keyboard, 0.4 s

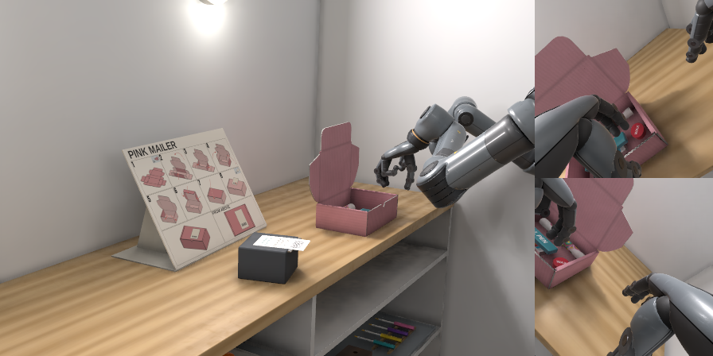R 487 432 2084, -3 100 2, -92 -4 40, 96, tips 17 -13 122, 29 106 123, 6 107 125, -18 107 121. L 379 441 1922, 0 100 0, 85 0 -52, 49, tips 17 -14 124, 27 -79 125, 6 -80 124, -13 -40 67. Base. Camera 1406, 0 22 98, 100 -2 0

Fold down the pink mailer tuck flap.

R> a30 r2 s8 q14 j1 x13 thumb 0 16 1 index -1 -8 1 middle 0 -9 0 ring 1 -9 0 L> a47 r38 s9 i1 j2 x12 thumb 0 -5 0 index -1 6 0 middle 0 6 0
